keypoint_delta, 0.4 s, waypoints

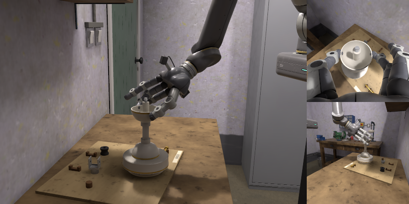R -19 262 965, -71 61 -36, -47 -3 88, 81, tips 0 -57 176, 30 94 176, 0 47 178, -30 95 176. Camera 482, 0 24 97, 100 -1 0

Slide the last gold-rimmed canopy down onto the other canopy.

R500542500493498513507499486t500512499i500500500m500481497r500501499
